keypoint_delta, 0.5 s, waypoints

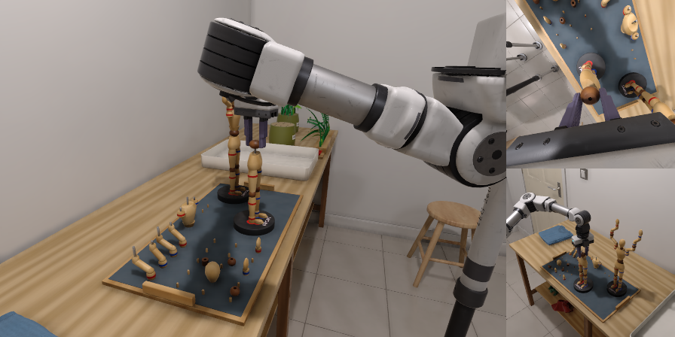R 10 219 819, 2 100 0, -83 1 56, 32. Base. Camera 486, 0 34 94, 100 -1 0

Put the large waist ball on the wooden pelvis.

R500513500473501518526500482
